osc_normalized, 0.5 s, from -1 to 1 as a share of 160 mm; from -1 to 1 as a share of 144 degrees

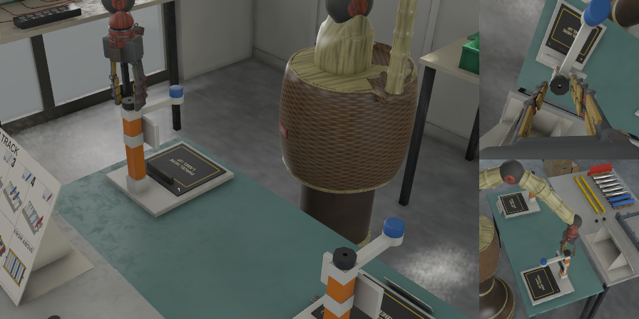R 639 -32 316, 0 0 -100, -82 58 0, 53. Base. Camera 757 1409 1050, -24 -80 -55, -96 28 1

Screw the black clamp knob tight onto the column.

[-0.004, 0.000, 0.002, 0.000, 0.000, 0.000, 0.55, 0.000, 0.000, 0.000]
